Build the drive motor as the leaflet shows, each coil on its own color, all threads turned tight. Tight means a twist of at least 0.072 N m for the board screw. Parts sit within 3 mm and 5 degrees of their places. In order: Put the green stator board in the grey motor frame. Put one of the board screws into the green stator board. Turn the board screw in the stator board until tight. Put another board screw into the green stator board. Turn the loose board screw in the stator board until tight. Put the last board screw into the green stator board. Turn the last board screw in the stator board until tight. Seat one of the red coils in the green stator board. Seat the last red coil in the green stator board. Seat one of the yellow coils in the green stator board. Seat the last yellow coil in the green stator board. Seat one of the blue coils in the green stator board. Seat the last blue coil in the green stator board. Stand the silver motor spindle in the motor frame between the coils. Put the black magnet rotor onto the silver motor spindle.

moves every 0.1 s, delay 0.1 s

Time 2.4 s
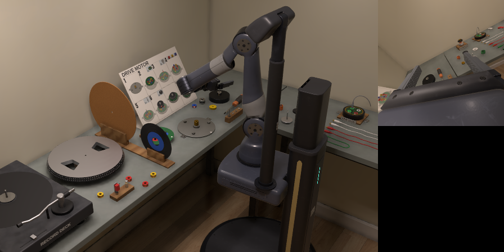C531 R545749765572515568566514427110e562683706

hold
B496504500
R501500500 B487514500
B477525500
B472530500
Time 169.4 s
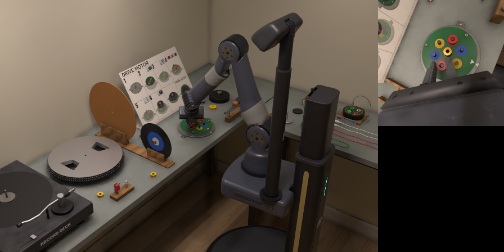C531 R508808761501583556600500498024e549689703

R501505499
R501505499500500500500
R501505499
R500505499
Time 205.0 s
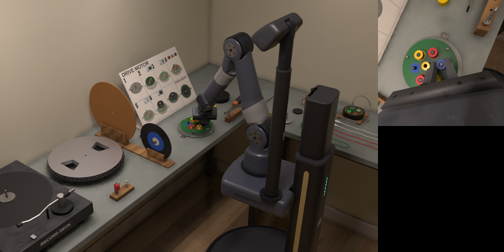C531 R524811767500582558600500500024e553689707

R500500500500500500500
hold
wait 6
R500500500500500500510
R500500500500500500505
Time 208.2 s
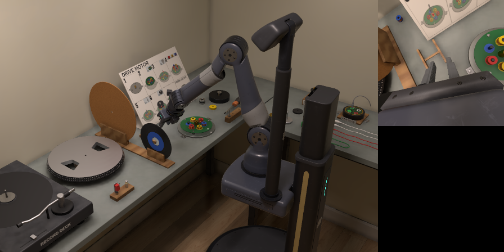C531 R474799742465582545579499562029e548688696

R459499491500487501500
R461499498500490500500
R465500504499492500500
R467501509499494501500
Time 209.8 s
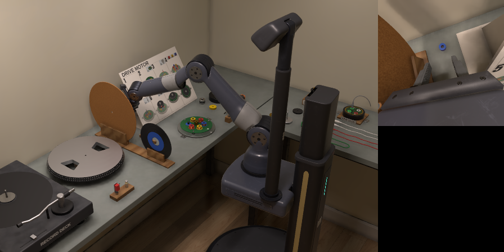C531 R421802761456582536563500578054e517713710

R490502509
R496500504
R499499502
hold
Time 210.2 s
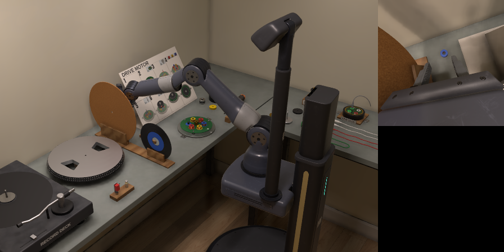C531 R417803764455582536563500578054e514718713

R501499500
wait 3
R499503502500499500503
R496508504
R493513507500500500500
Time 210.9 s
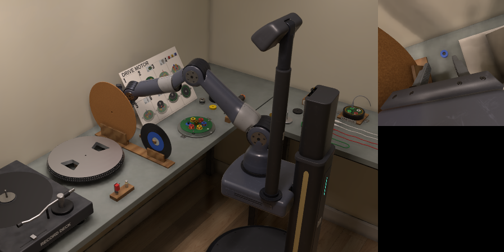C531 R417804765455582536562500578057e513719713

R491515508
R492515507
R493513506
R494511506
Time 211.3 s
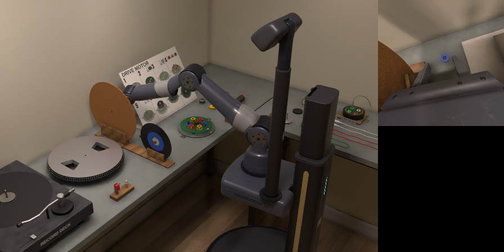C531 R413811768455582536562500578057e509726715

R495511506
R496509504
R496507503
R498504502
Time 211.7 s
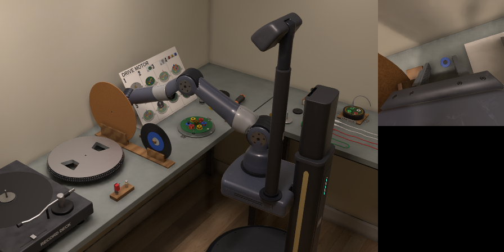C531 R410816770455582536562500578057e507731717

hold
hold
R502499500500500500460
hold
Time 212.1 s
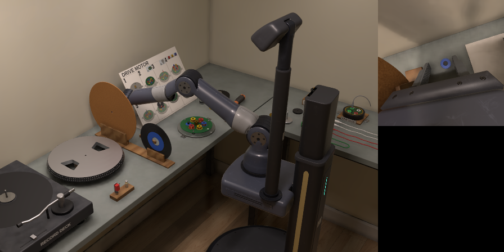C531 R410816771455582536562500578056e506733717

hold
hold
hold
hold
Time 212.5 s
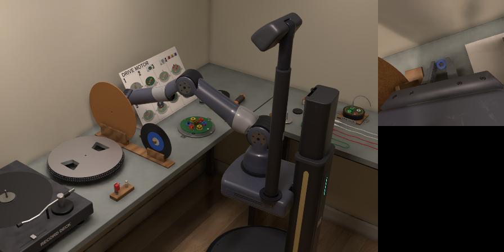C531 R410816771455582536562500578024e506733717

hold
hold
R503494498500500500492
R507489496
R510482493
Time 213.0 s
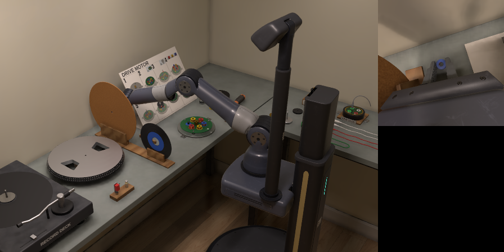C531 R410815770455582536562500578024e506732717

R512480491
R514480489
R517483487
R520486485
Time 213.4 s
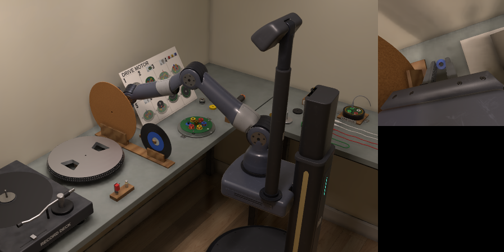C531 R416807766455582536562500578024e511723714

R523489483
R526492481
R528493480
R529494479
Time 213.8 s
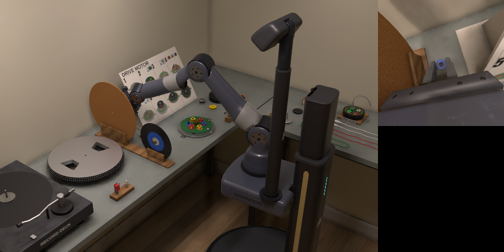C531 R426803758455582536562500578024e518712710

R528495479
R528495478
R531494477
R536495475
